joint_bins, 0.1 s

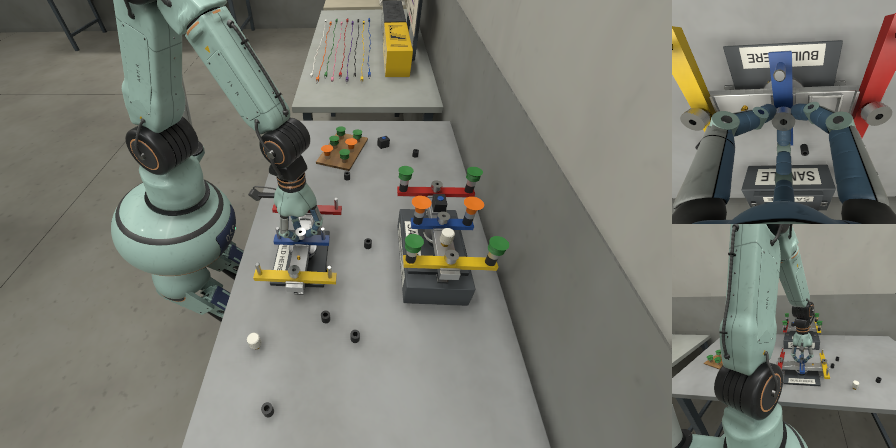R joints 21 6 132 5 33 -84, 300 -124 104, 1 -1 -100, 53 85 0, 21, tips 0 -18 146, 16 9 146, -17 9 146. Torso joints 246. Base. Camera 451 -675 723, -8 68 -73, 100 8 -3

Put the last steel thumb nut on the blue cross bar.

128 129 126 128 130 171 10 128 128 128 128 128 128 128 128 128 128 128 128 128
